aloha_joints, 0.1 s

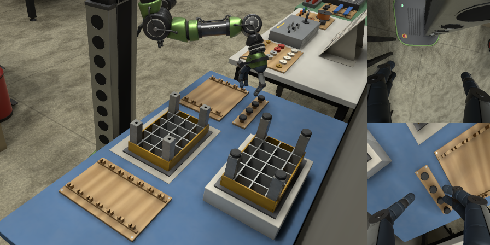R joints -18 12 90 -32 -79 -125, 572 -120 159, -1 1 -100, -80 60 1, 54, tips 0 -36 145, 12 35 147, -12 35 147. L joints 3 -62 122 -4 -106 -5, -48 224 78, -10 0 -99, -99 5 10, 126, tips 0 75 145, 12 -74 147, -12 -74 147. Torso joints 788. Base. Camera 719 -1307 822, -26 76 -60, 92 39 9
[0.045, -1.080, 2.127, -0.071, -1.844, -0.091, 1.00, 0.000, 0.075, 0.145, 0.012, -0.074, 0.147, -0.012, -0.074, 0.147, -0.315, 0.213, 1.569, -0.558, -1.375, -2.187, 0.43, 0.000, -0.036, 0.145, 0.012, 0.035, 0.147, -0.012, 0.035, 0.147, 0.788, 0.000, 0.000, 0.000]

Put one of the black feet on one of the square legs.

[0.043, -1.080, 2.126, -0.070, -1.844, -0.090, 1.00, 0.000, 0.075, 0.145, 0.012, -0.074, 0.147, -0.012, -0.074, 0.147, -0.300, 0.225, 1.436, -0.588, -1.280, -2.101, 0.44, 0.000, -0.037, 0.145, 0.012, 0.035, 0.147, -0.012, 0.035, 0.147, 0.788, 0.000, 0.000, 0.000]
